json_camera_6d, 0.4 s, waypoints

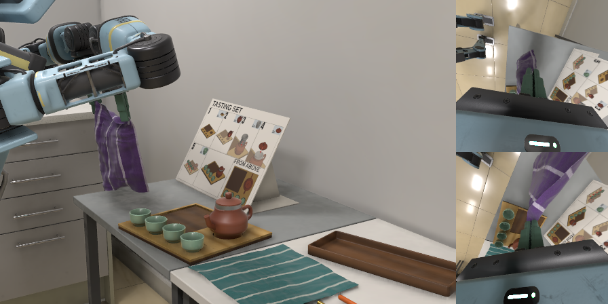R -267 -93 1656, 16 93 33, 20 -36 91, 2. L -373 -121 1819, 16 94 28, 83 -29 48, 2. Base. Camera 579, 0 -97 -24
{"right": {"position": [-0.267, -0.093, 1.656], "rotation": [-0.967, 0.084, 0.241, 0.196, -0.357, 0.913], "gripper": 0.002}, "left": {"position": [-0.373, -0.121, 1.819], "rotation": [-0.538, -0.157, 0.828, 0.827, -0.287, 0.483], "gripper": 0.002}, "base": [0.000, 0.000, 0.000]}

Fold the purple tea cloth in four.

{"right": {"position": [-0.270, -0.093, 1.654], "rotation": [-0.965, 0.084, 0.250, 0.206, -0.354, 0.912], "gripper": 0.003}, "left": {"position": [-0.376, -0.127, 1.817], "rotation": [-0.543, -0.182, 0.820, 0.826, -0.293, 0.482], "gripper": 0.000}, "base": [0.000, 0.000, 0.000]}
